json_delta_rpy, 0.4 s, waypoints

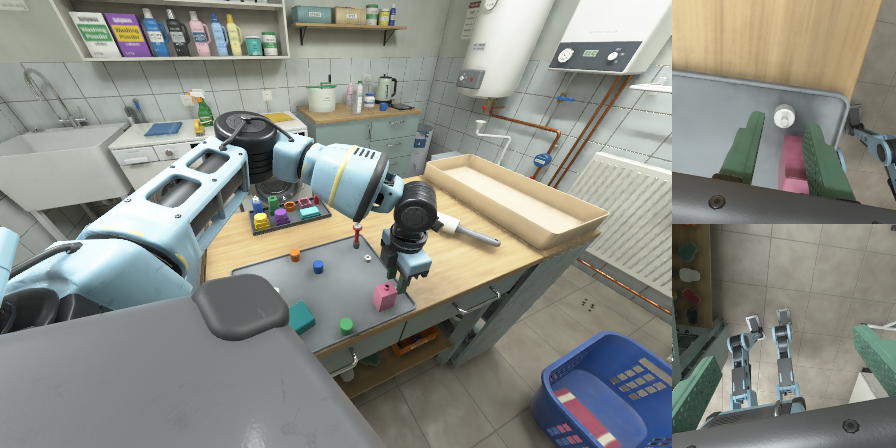R 388 -191 343, 0 0 -100, 0 -100 0, 110. L 502 208 46, 0 0 -100, -42 -91 0, 33. Base. Head 47 38. Camera 177 63 471, 53 58 -62, 73 -68 0

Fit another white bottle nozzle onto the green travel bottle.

{"right": {"position": {"x": 0.1, "y": 0.0, "z": -0.1}}, "left": {"position": {"x": 0.0, "y": -0.1, "z": -27.0}}}
